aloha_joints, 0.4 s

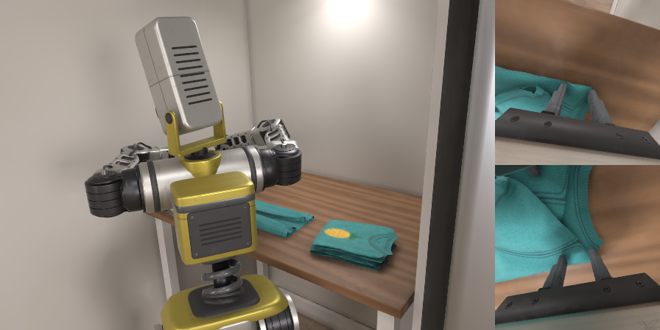R joints 94 21 -116 53 -72 73 88, 587 -192 819, 0 0 -100, 86 51 0, 42. L joints 89 -10 -105 46 100 -77 -4, 519 -74 819, 1 -2 -100, 86 52 0, 42. Torso joints 338. Base. Camera -879 160 1424, 91 -28 -31, -31 -95 -6
[1.550, -0.179, -1.833, 0.799, 1.737, -1.352, -0.065, 0.38, 1.645, 0.359, -2.023, 0.929, -1.249, 1.279, 1.539, 0.38, 0.338, 0.000, 0.000, 0.000]

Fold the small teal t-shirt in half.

[1.539, -0.183, -1.835, 0.787, 1.732, -1.347, -0.071, 0.38, 1.634, 0.355, -2.024, 0.916, -1.250, 1.273, 1.532, 0.38, 0.338, 0.000, 0.000, 0.000]
